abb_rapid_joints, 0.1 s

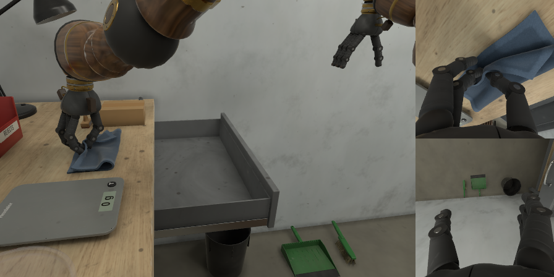R joints 53 0 62 0 -114 -90, 699 -237 454, 0 0 -100, 0 100 0, 126, tips 0 -75 145, 23 74 147, 0 74 147, -23 74 147. L joints 40 35 38 20 -84 106, 572 624 270, -4 9 -100, 67 -74 -9, 0, tips 0 9 145, 23 -24 146, 0 -9 148, -23 -24 146. Torso joints 916. Camera -113 424 585, 89 -17 -42, -18 -98 2
T_ROB_R: MoveAbsJ [52.7,0.0,61.5,0.0,-114.2,-90.0], vmax, fine, tool0;
T_ROB_R: g_MoveTo 126.1;
T_ROB_R: Set_thumb [0.0,-75.3,145.1];
T_ROB_R: Set_index [23.0,73.6,146.7];
T_ROB_R: Set_middle [0.0,73.6,146.7];
T_ROB_R: Set_ring [-23.0,73.6,146.7];
T_ROB_L: MoveAbsJ [40.3,34.6,37.9,20.4,-84.1,106.0], vmax, fine, tool0;
T_ROB_L: g_MoveTo 0.2;
T_ROB_L: Set_thumb [0.0,9.1,144.7];
T_ROB_L: Set_index [23.0,-23.7,146.3];
T_ROB_L: Set_middle [0.0,-8.8,148.5];
T_ROB_L: Set_ring [-23.0,-24.3,146.5];
Set_torso [916.4];

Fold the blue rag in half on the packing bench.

T_ROB_L: MoveAbsJ [40.1,34.7,38.2,20.6,-84.2,105.9], vmax, fine, tool0;
T_ROB_L: g_MoveTo 0.0;
T_ROB_L: Set_thumb [0.0,7.3,142.3];
T_ROB_L: Set_index [23.0,-20.5,146.3];
T_ROB_L: Set_middle [0.0,-6.0,145.2];
T_ROB_L: Set_ring [-23.0,-20.9,146.5];
